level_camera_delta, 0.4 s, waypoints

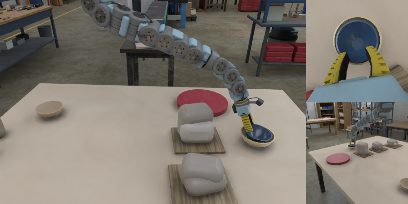R 470 681 959, 40 90 -17, -39 0 -92, 49. Base. Camera 766, 0 49 87, 100 1 0

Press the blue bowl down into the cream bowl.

R498504499500500500499 B500500500
